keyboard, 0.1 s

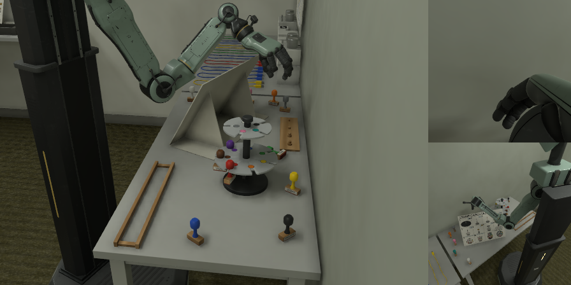R 221 478 1395, 36 93 1, 62 -23 -75, 54, tips 19 20 148, 31 93 150, 9 93 150, -13 48 79. Base. Camera 728, 0 47 88, 100 0 0

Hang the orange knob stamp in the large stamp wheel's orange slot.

> d8 f3 w27 e1 j1 x1
